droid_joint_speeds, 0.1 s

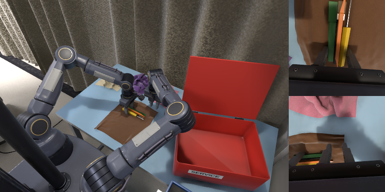R joints 17 60 52 78 -64 79 46, 555 -118 63, 0 0 -100, 1 -100 0, 27. L joints 3 61 41 89 -61 67 -26, 485 12 17, 0 0 -100, -100 -1 0, 45. Torso joints 515. Base. Camera -66 -451 868, 59 38 -72, 54 -84 0

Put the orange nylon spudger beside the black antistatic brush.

[0.00, 0.00, 0.00, 0.00, 0.00, 0.00, 0.00, 0.75, -0.02, -0.07, 0.03, -0.02, 0.07, 0.07, -0.03, 0.49, 0.000, 0.000, 0.000, 0.00]
